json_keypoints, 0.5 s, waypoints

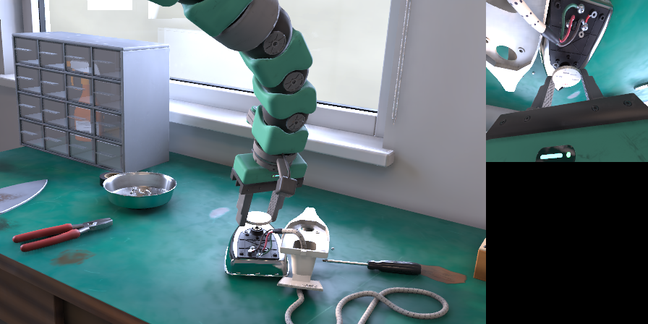R 665 -135 67, 18 29 -94, -86 52 0, 48. Camera -94 -589 434, 80 52 -29, 55 -83 5
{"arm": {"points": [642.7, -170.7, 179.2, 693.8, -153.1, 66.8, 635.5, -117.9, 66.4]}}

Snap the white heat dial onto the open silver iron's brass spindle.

{"arm": {"points": [642.3, -170.3, 171.3, 688.2, -149.7, 58.8, 640.3, -120.7, 58.5]}}
